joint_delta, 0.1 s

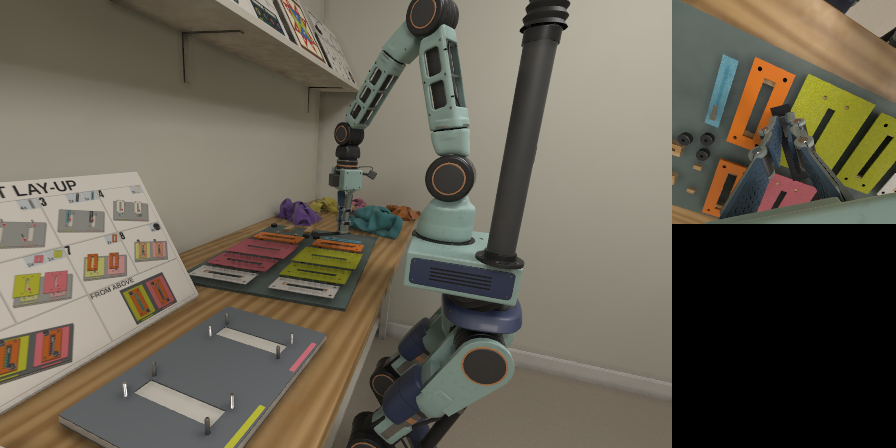R joints 7 9 -18 135 4 36 109, 327 -135 97, 0 -1 -100, -69 73 -1, 9. Torso joints 335. Base. Camera 47 845 359, 29 -93 -24, -95 -31 6

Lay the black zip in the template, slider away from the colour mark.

R464490534511494498483498
